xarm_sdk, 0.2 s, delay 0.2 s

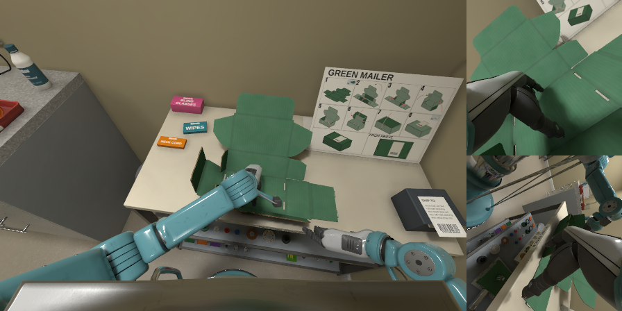R 264 -263 40, 48 -9 -87, 14 99 -2, 70, tips 15 -12 123, 15 101 125, 6 44 74. L 410 -76 29, -3 -14 -99, -98 18 0, 62, tips 15 6 124, 15 -99 126, 6 -44 74. Base. Head 0 54. Camera 118 0 623, 58 0 -81, 0 -100 0
right.set_servo_cartesian([263.7, -262.8, 39.7, -178.7, 29.3, 172.6])
right.set_gripper_position(616)
right.move_thumb(15.3, -12.0, 122.9)
right.move_index(15.4, 101.3, 125.1)
right.move_middle(6.2, 43.7, 74.3)
left.set_servo_cartesian([410.2, -75.6, 29.2, 179.9, -8.3, -100.2])
left.set_gripper_position(550)
left.move_thumb(14.9, 5.7, 124.2)
left.move_index(15.2, -99.1, 125.7)
left.move_middle(6.1, -43.8, 74.0)
base.move(0.0, 0.0, 0.0)
head.move(-0.1, 54.5)

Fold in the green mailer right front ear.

right.set_servo_cartesian([293.2, -269.6, 16.7, -178.7, 29.4, 172.6])
right.set_gripper_position(617)
right.move_thumb(15.5, -12.4, 122.8)
right.move_index(15.5, 105.7, 123.1)
right.move_middle(6.2, 43.7, 74.4)
left.set_servo_cartesian([410.3, -76.4, 2.9, 180.0, -8.3, -100.2])
left.move_thumb(14.8, 5.2, 123.9)
left.move_index(15.2, -99.7, 125.4)
left.move_middle(6.1, -43.5, 73.9)
base.move(0.2, -0.2, 0.0)
